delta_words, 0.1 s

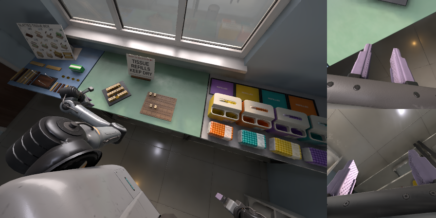R 346 765 -236, 0 100 0, -71 0 71, 94. L -544 723 372, -10 97 21, 53 23 -82, 36. Base. Head 45 66. Camera 1652, 0 91 41, 100 0 0

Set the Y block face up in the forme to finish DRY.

R right 0 L left 25 up 5 near 24 tipaway 1 tipleft 1 B500500500 E500500
